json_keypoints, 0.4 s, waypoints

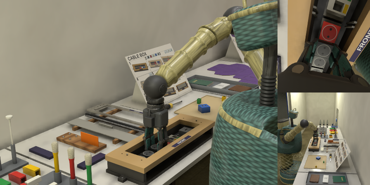R 446 98 51, 0 0 -100, -96 -27 1, 44. Base. Camera -621 964 698, 77 -57 -30, -60 -80 -2
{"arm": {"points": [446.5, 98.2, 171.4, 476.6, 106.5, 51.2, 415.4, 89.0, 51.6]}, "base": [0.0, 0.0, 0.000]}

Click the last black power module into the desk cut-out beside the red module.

{"arm": {"points": [446.8, 98.3, 157.4, 472.1, 105.2, 37.2, 420.0, 90.3, 37.6]}, "base": [0.5, 0.0, -0.001]}
